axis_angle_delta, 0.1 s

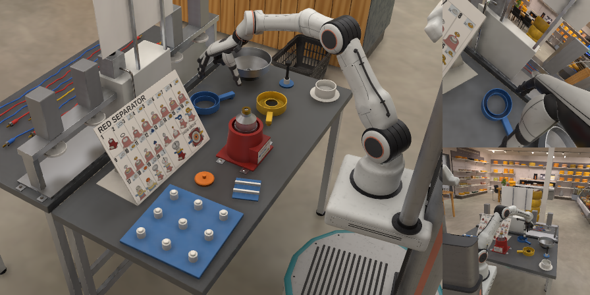R 741 -298 894, -3 1 -100, 100 -6 -3, 136, tips 21 -16 175, 34 149 177, 9 149 178, -14 57 94, -30 56 85. Base. Camera 53 1395 2086, 28 -71 -65, -93 -37 0

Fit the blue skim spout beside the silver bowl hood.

position: 3.6 2.6 -2.5; rotation: -0.21 -0.49 -0.84 1.2; thumb: 0.0 0.0 0.0; middle: 0.0 0.0 0.0; ring: 0.0 0.0 0.0; little: 0.1 0.0 0.0
